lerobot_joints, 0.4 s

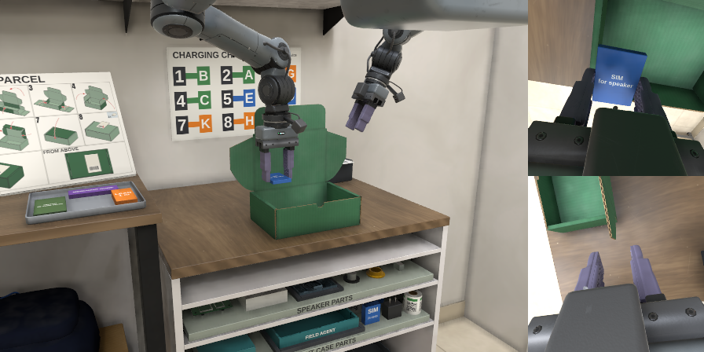R joints 92 57 -117 93 -45 21 46, 504 -273 233, 4 47 -88, 99 -11 -1, 35. L joints 73 12 -101 83 -73 -14 155, 441 27 141, 0 0 -100, -10 -99 0, 49. Torso joints 636. Base. Camera -471 575 414, 84 -47 -25, -49 -87 -1
{"right_j1.pos": 91.9, "right_j2.pos": 56.6, "right_j3.pos": -116.7, "right_j4.pos": 93.2, "right_j5.pos": -45.4, "right_j6.pos": 20.5, "right_j7.pos": 46.3, "right_grip.pos": 37, "left_j1.pos": 72.9, "left_j2.pos": 12.0, "left_j3.pos": -101.4, "left_j4.pos": 82.8, "left_j5.pos": -73.0, "left_j6.pos": -14.5, "left_j7.pos": 154.5, "left_grip.pos": 52, "t1.pos": 635.7, "forward.pos": 0.0, "left.pos": 0.0, "turn_left.pos": 0.0}

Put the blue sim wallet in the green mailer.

{"right_j1.pos": 91.8, "right_j2.pos": 56.6, "right_j3.pos": -116.7, "right_j4.pos": 93.2, "right_j5.pos": -45.3, "right_j6.pos": 20.5, "right_j7.pos": 46.3, "right_grip.pos": 37, "left_j1.pos": 67.8, "left_j2.pos": -3.5, "left_j3.pos": -102.9, "left_j4.pos": 64.3, "left_j5.pos": -69.9, "left_j6.pos": -14.9, "left_j7.pos": 151.8, "left_grip.pos": 51, "t1.pos": 635.7, "forward.pos": 0.0, "left.pos": 0.0, "turn_left.pos": 0.0}
